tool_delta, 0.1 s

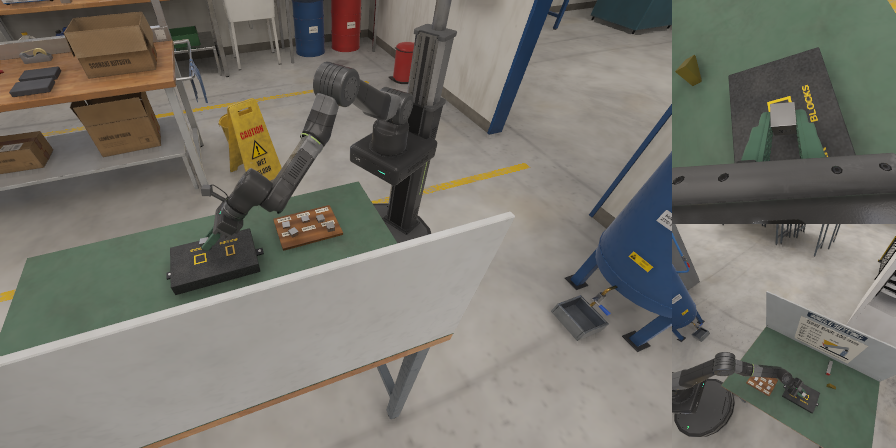R -370 728 628, -66 70 -26, -21 16 96, 23. Base. Camera 816, -1 72 69, 100 1 0

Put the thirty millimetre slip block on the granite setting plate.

R504494509499506486477 B500500500
